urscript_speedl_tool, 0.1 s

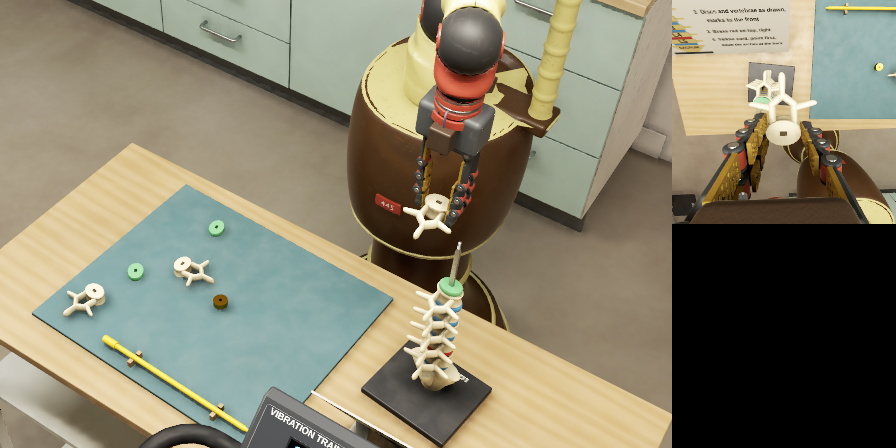R 198 990 1021, -1 100 2, -85 -2 53, 40. Base. Camera 1417, 4 72 70, 100 -5 0

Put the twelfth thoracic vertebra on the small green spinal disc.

speedl(in_tool([-0.005, -0.109, 0.046, -0.01, 0.01, 0.27]), a=5)
rq_move(187)
set_base([0.000, 0.000, 0.00])
